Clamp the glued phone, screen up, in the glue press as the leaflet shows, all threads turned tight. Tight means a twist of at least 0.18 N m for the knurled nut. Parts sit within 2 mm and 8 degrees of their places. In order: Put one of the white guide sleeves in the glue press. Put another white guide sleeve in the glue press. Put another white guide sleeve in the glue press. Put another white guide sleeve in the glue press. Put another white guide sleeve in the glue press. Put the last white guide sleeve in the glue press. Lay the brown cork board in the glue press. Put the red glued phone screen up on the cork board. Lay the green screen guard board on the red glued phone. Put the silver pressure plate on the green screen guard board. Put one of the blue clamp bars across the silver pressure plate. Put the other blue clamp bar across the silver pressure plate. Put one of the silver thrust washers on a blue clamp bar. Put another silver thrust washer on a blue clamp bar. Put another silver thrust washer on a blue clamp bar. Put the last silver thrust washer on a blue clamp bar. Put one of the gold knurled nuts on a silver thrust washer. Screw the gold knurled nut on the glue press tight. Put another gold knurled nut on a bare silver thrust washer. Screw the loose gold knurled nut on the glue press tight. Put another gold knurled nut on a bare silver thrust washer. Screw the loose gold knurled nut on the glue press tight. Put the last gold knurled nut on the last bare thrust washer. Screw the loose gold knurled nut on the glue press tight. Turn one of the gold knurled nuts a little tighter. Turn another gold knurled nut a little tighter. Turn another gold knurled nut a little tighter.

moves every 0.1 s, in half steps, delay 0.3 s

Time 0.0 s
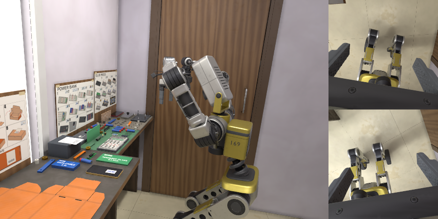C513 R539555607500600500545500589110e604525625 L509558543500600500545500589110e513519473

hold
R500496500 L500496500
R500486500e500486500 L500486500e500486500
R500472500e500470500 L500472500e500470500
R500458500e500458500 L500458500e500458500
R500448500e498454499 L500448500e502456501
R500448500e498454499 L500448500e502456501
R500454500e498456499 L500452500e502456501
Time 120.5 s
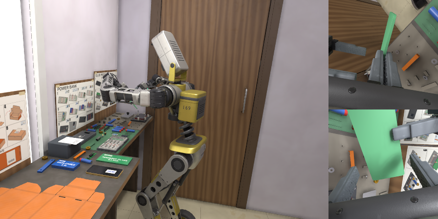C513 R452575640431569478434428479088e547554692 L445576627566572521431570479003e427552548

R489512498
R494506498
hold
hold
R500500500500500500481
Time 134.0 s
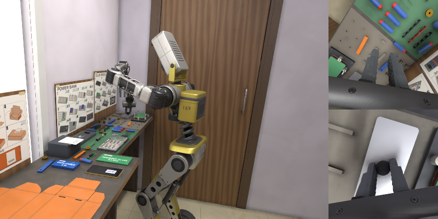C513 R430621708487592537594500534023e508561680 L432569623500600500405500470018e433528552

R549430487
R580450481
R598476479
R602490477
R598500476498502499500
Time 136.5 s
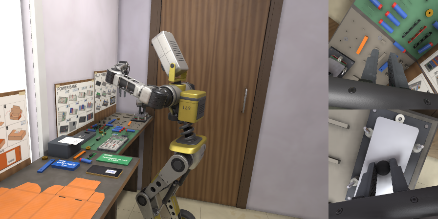C513 R461616699488592537594499534023e538558691 L432569623500600500405500470018e433528552

R500500500500500500510 L494504487
R500498500500500500508 L488508471500502500500
R501488498 L480512451500504500500
R501474496 L475516433500504500500
R501454481 L469520417500504500500
R500446461 L466524407500506500503
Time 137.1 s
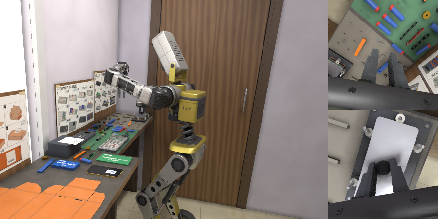C513 R460617699488592537594499534023e538558691 L431571619500600500404500471018e431528549

R502460429 L464526403500506500500
R501478405e473492497 L464526403498506499500
R501486395e463494494 L464524403498506499500
R502488393e455498492 L464526403500506500500
R502490393e444500487 L464526403500506500500
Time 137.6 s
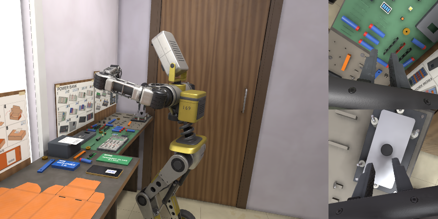C513 R461606688487592537594499534031e537555691 L422577596500600501403500475021e424533527

R500488392 L464524403498506499500
R500488392e427490475 L464526403497506501500
R501486395e427468473 L464526403499506502503
R501488402e429446467 L464524403500506500500e517510453
R501490412e434438463 L464524403
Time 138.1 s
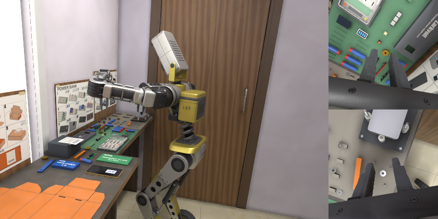C513 R461603659487592537594499534031e523554688 L413583570500600500402500481021e424538502

R502494436e450460467 L465526402500504500500
R501496460e472486481 L463526401500506500500
R501498481e487500491 L463524405500506500500
Re497500498 L463524405500506500500
L464526403500506500500
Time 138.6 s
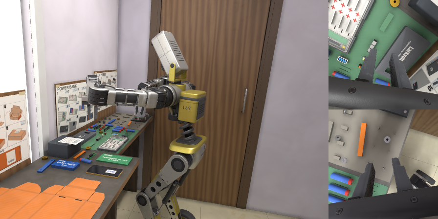C513 R462600637488592537594499534031e506543679 L403590544500600500401500486024e432543481

L464524403500506500503
L464524403499506502500
L464524403499506502500
L464526403500506500500
L464526403500506500500
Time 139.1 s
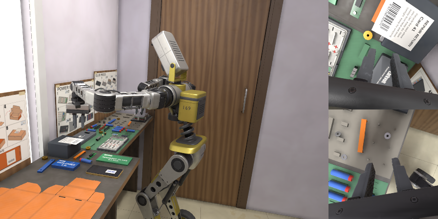C513 R462600636488592537594499534031e504543678 L393597518500600501400500491027e442547467

L464524403499506502500
L464524403499506502500
L464524403
L464526406498504499503
L466522414498506499500
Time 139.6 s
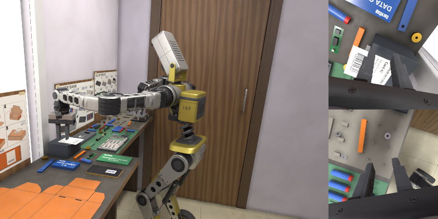C513 R462600636488592537594499534031e504543678 L384604492500600500400500497027e449549461

L472520426499506502500
L479514445499504502500
L484510463
L491504482
hold
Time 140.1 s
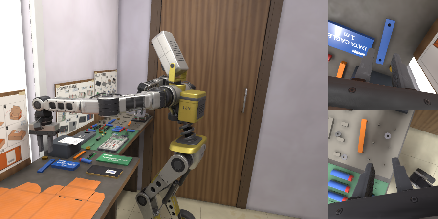C513 R462600636488592537594499534031e504543678 L375610470500600500400500501030e447550462

hold
hold
L502510501
L503522502
L504540505e498500499
L503554507
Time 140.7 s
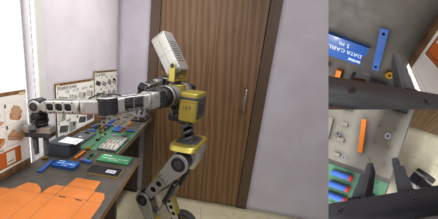C513 R462600636488592537594499534031e504543678 L374610466500600500400500501030e446551464

L503558507
L505556503
L502542501
L500528500
L500518500
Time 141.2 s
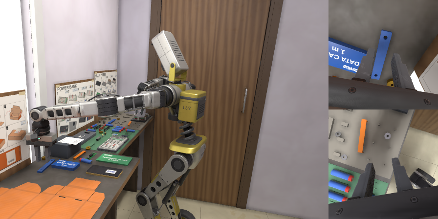C513 R462600636488592537594499534031e504543678 L375621468500600500400500501030e445552464

L500514500
L500508500
hold
hold
L500504500500500500481
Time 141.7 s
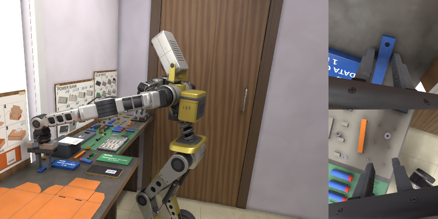C513 R462600636488592537594499534031e504543678 L375629468500600500400500501030e444554466

hold
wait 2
L500498500
L500486500
L500460500
L500430500
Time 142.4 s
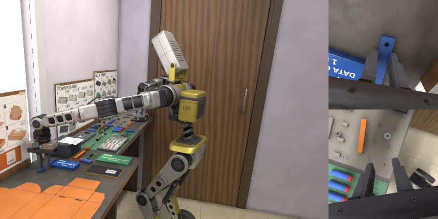C513 R462600636488592537594499534031e504543678 L375629468500600500400500501019e444554466

L501408503
L503398507
L508400524
L517412547
L524436572
